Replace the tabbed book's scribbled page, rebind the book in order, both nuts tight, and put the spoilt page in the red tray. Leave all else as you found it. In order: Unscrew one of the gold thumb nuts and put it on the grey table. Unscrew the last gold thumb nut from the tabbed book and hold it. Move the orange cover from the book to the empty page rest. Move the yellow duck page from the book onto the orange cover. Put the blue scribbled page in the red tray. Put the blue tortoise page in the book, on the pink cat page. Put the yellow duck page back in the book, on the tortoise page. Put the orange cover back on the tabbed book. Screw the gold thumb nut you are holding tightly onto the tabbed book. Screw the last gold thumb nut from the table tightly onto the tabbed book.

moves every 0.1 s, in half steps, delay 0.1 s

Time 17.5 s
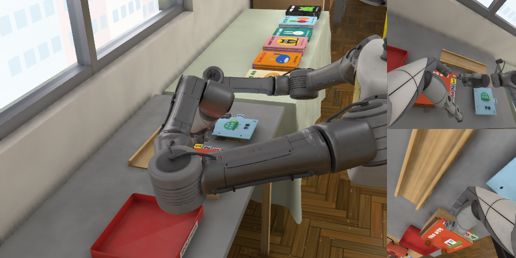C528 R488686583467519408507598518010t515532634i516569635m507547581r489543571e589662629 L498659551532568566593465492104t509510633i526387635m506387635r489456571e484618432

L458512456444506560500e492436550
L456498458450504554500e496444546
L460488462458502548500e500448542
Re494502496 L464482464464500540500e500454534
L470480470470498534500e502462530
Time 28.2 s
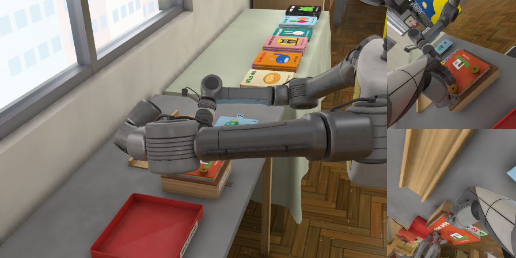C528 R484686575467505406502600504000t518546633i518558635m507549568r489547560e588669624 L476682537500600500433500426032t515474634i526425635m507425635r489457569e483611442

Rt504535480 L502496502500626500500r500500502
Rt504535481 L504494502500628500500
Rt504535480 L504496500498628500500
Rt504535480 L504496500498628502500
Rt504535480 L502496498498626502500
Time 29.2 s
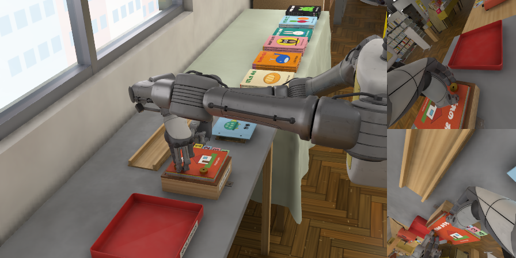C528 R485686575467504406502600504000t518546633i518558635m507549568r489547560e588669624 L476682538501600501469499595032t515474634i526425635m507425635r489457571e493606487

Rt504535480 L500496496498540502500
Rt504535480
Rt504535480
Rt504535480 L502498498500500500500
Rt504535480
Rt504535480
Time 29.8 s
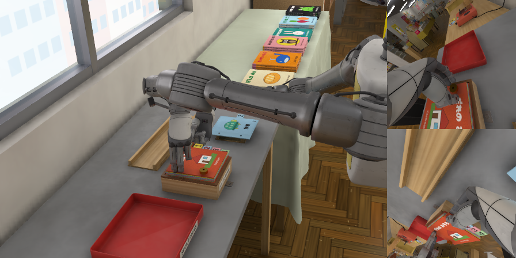C528 R485686575467504406502600504000t518546633i518558635m507549568r489547560e588669624 L476681538500600500496500600032t515474634i526425635m507425635r489457571e494600488

Rt504535480 L502498496500512500500
Rt504535480 L502498496500536500500e504478502
Rt504535480 L502498494500566500500
Rt504535480 L502496496500594500500
Rt504535480 L502496494500614500500
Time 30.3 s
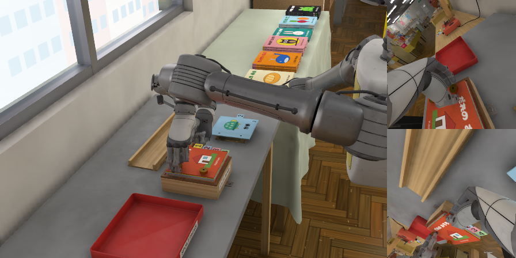C528 R485686575467504406502600504000t518546633i518558635m507549568r489547560e588669624 L476682537500600500529500596032t515474634i526425635m507425635r489457571e494595487

Rt504535480 L502496494502620500500
Rt504535480 L502498496502620500500
Rt504534481 L502498498500620500500
Rt504534481 L502498498500620500500
Rt504534480 L502498498502620500500e486468416
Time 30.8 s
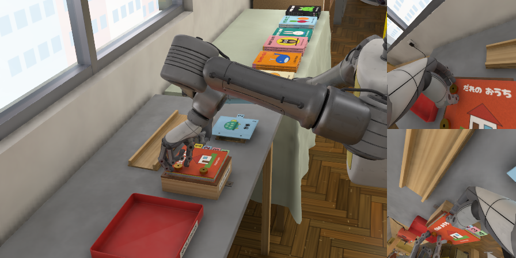C528 R485686575467504406502600504000t518546633i518558635m507549568r489547560e588669624 L476682537500600499598500521032t515474634i526425635m507425635r489457571e492581475

Rt504535480 L500500496502620498500
Rt504535481 L500500496502620498500
Rt504534481 L500500496502606500500t501497500i500502500m500503500
Rt504534481i508464478 L500498496504584500500t501495500i500506500m500505500e498492454
Rt504534481 L498498498502554498500i500509500
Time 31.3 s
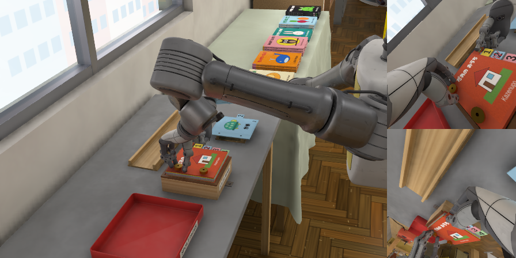C528 R485686575467505406502600504000t518546633i518558635m507549568r489547560e588669624 L477682537500600499565499424028t515471634i526427635m507428635r489457571e489575452

Rt504535481 L496496500502524498500t501496500i500504500m500505500
Rt504535481 L498498500t501497500i500504500m500505500
Rt504534481 Lt500497500
Rt504535481 Lt500498499i499501500m500501499
Rt504535481 L502500496500480500500t500493498i499502499m499503498r500500498
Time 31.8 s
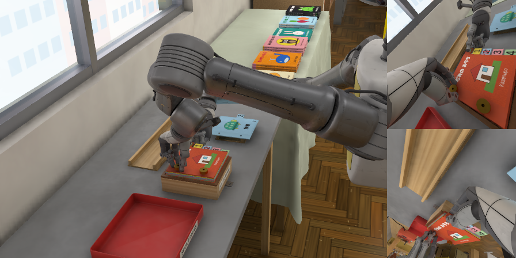C528 R485686575467504406502600504000t518546633i518558635m507549568r489547560e588669624 L476682537500600499556499417019t516468634i526434635m507432636r489457571e489573451

Rt504535481 L502500496500450500500t501489497i499504499m499505498r500500497
Rt504535481 L502500498500416500500t500490497r500500497
Rt504535481 L500498500500392502500t500490497i499506498m500506498r500500497e502520572
Rt504535481 L500498500500378502500t500489497i499507498r500500497
Rt504535481 L500498500498374502500t500487496m500506497r500500497
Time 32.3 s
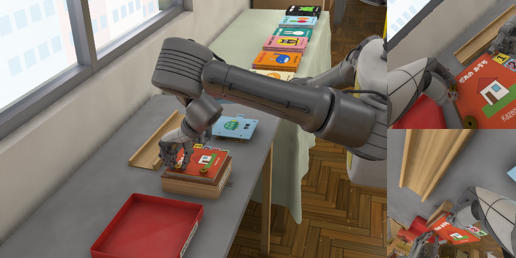C528 R485686575467504406502600504000t518546633i518558635m507549568r489547560e588669624 L476682537501600500594499466017t516466633i526434635m506433635r489457567e489577458

Rt504535481 L502500498498372502500t500486496i499506498r500499497e519536602
Rt504535481 L502498498498372502500t501485496i499507498m500507498r500499497
Rt504535481 L502498498498372500500t500485496r500499497
Rt504535481 L502498498498372500500t500485496r500499497
Rt504535481 L502500498498374500500t500485496m500507497
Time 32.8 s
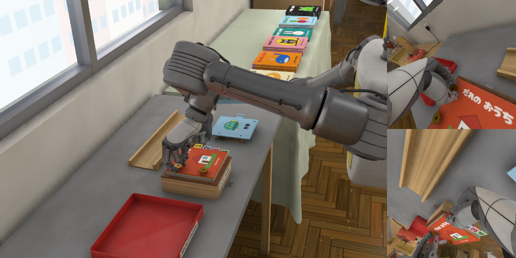C528 R485686575467504406502600504000t518546633i518558635m507549568r489547560e588669624 L476682537500600500564499577016t516466634i526435635m507433635r489455562e493589482

Rt504535481 L502500498498374500500t500485495r500499498
Rt504535481 L502500498500374500500t500485496r500498499
Rt504535481 L504500498500374500500t500485495i498508497
Rt504535481 L504500496500374500500t500485495
Rt504535481 L502500496500372500500t500485495
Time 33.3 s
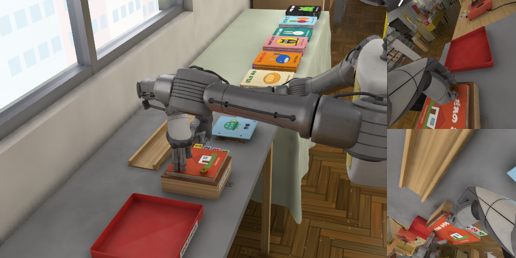C528 R485686575467505406502600504000t518546633i518558635m507549568r489547560e588669624 L476682537500600499469501595016t516466634i526434635m507433635r489453560e494603487

Rt504535481 L502500496502372500500t500485495
Rt504535481 L502500498502374500500t500485495
Rt504535481 L502500498502374500500t500485495
Rt504535481 L502500498502372500500t500485496e467518392
Rt504535481 L500500498502372500500t500485496
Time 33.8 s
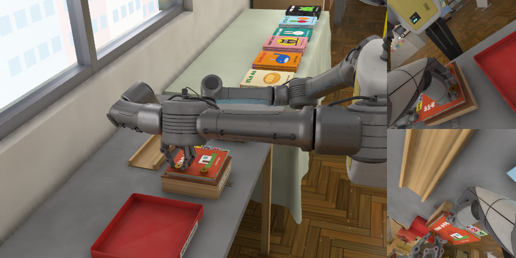C528 R485686575467504406502600504000t518546633i518558635m507549568r489547560e588669624 L476682537499600499400499503016t516466634i526435635m507434635r489453560e486614467

Rt504535481 L500498498502374500500t500485496
Rt504535481 L500500498504374500500t500485495
Rt504535481 L500500498504372500500t500485495
Rt504535481 L502498498504380500500t500492498i499504499m500503499
Rt504534481 L502498498504396500500t500500501i500500501m500500501
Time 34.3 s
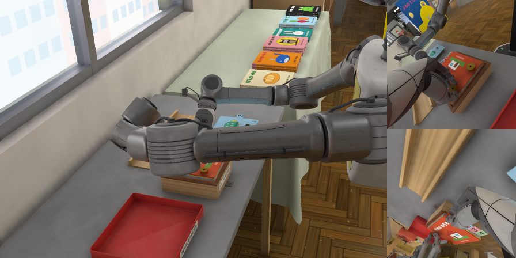C528 R485686575467504406502600504000t518546633i518558635m507549568r489547560e588669624 L476682537500600498444498417016t516466634i526435635m507434635r489453560e483612442

Rt504534481 L502498498504428500500t500501500i500499500m500499500
Rt504535481 L502498498504464500500
Rt504535481 Lt500500499i500499499m500499499
Rt504535481 Lt500501500i500498500
Rt503535481 Lt499504500i500494500m500495500
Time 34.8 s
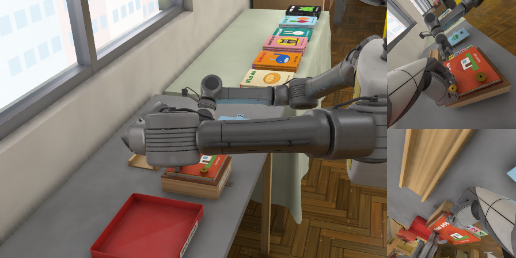C528 R484686575467504406502600504000t518546633i518558635m507549568r489547560e588669624 L476682537500600500483500401020t515468634i526432635m507431635r489453560e483602433

Rt503534481 L500498498500506500500t499507500i499492500m500493500r500502505
Rt503534481 L502498500500534500500t499505500i499494500r500501505
Rt503534481 L502498500500566500500t500502500r500501506
Rt503534481 L502498500500598500500r500501506
Rt503534481 L502496498500616500500
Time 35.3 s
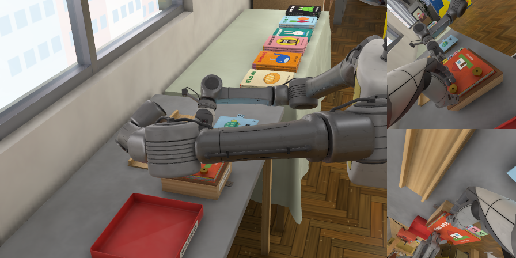C528 R485686575467505406502600504000t518546633i518558635m507549568r489547560e588669624 L476682537500600499445499416033t515474634i525425635m507425635r489455567e483611438

Rt503535481 L502496500500626500500r500502504
Rt503535481 L502496500500626500500
Rt503534481 L504496502498626500500
Rt503534481 L504496500498626502500
Rt503534481 L504496500498628502500
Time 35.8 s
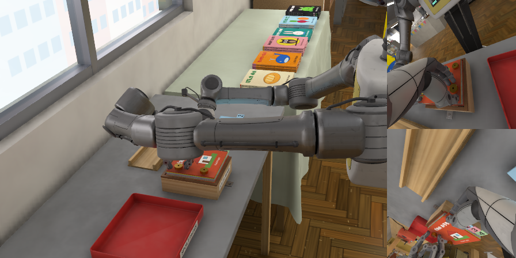C528 R484686575467504406502600504000t518546633i518558635m507549568r489547560e588669624 L476682537501600501400501501033t515474634i525425635m507425635r489457571e485615462

Rt503535481 L502496498498626502500
Rt503535481 L502496498496626504500
Rt503535481 L502496498496626504500e528452564
Rt503534481 L502496498498628504500
Rt503534481 L500496496498628502500
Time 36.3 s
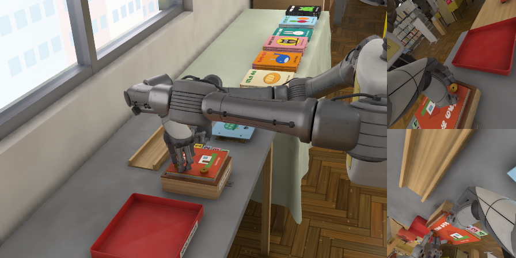C528 R485686575467504406502600504000t518546633i518558635m507549568r489547560e588669624 L477682537501600501467499594033t515474634i525425635m507425635r489457571e493605486

Rt503534481 L498496496498626502500
Rt503535481 L500496496500626504500
Rt503534481 L502496498500626502500
Rt503534481 L500496496500626502500e496434462
Rt503534481 L500496496500626502500
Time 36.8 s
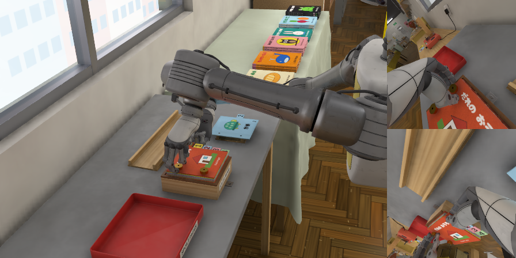C528 R485686575467504406502600504000t518546633i518558635m507549568r489547560e588669624 L477682537500600500563500578033t515474634i525425635m507425635r489457571e493591483

Rt503534481 L502496498500624500500
Rt503534481 L502496498500624500500
Rt503534481 L500498498502624500500
Rt503534481 L502498496502624500500e483478402
Rt503534481 L502500494502622498500t500499500
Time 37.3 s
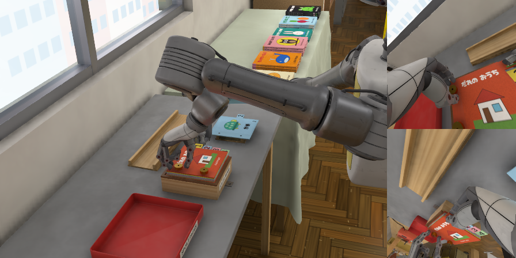C528 R485686575467504406502600504000t518546633i518558635m507549568r489547560e588669624 L476682537500600499597500478033t515474634i525425635m507425635r489457571e490579466

Rt503534481 L502500496502610498500t501496500i500504500m500504500
Rt503534481 L500502496502588498500i500507500m500508500e498492454
Rt503534481 L498500498504552500500t501496500i500508500m500509500
Rt503534481 Lt501497500i500504500m500504500
Rt503534481 L498498498t500497500i500503500m500499500
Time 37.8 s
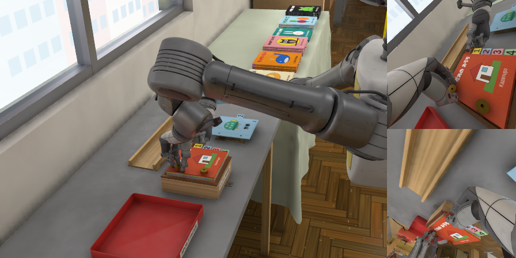C528 R485686575467504406502600504000t518546633i518558635m507549568r489547560e588669624 L477682537499600500556500417021t515469634i525433635m507432635r489457571e489575450

Rt503534481 Lt500501500i500499500m499500500
Rt503534481 L500498498500494500500t500496499i500501500m500503499r500500499
Rt503534481 L502500498500466500500t501492498i499503499m500505499r500500497
Rt503534481 L502500498500434500500t501491498
Rt503534481 L502498500500402500500t501491498i499505499m500504499r500500497e500518560
